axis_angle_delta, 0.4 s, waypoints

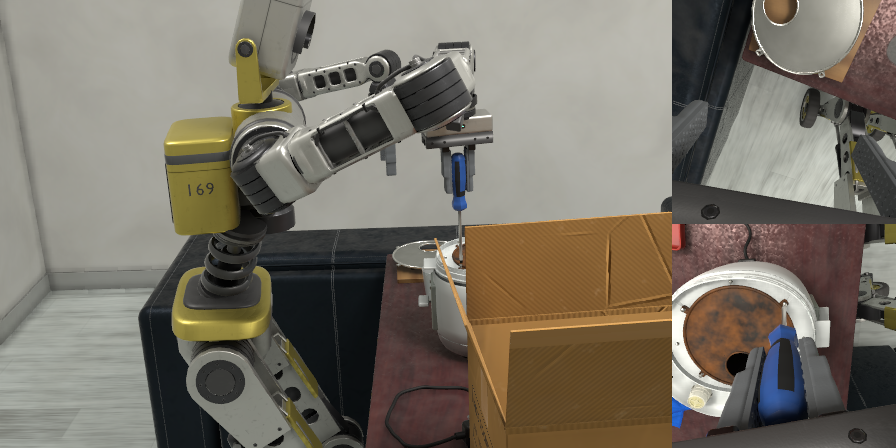R 360 -74 325, 1 2 -100, -100 -3 -1, 24. L 287 391 241, 0 0 -100, 0 -100 0, 110. Base. Camera 97 -1621 817, 3 94 -33, 100 -6 -7

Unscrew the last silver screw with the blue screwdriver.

right position: 0.1 0.3 0.0; rotation: -0.02 0.02 -1.00 54.7; gripper: 0.0
